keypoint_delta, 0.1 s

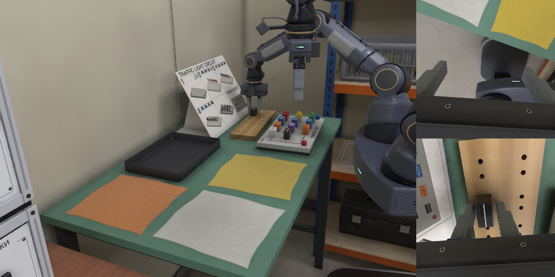R 184 505 1604, 0 100 0, 92 0 -39, 31. L 206 228 879, 0 100 0, 20 0 98, 110. Base. Camera 550, -2 37 93, 100 4 0

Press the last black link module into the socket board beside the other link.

R500500500529500488471500512 L500500500500500500500500500
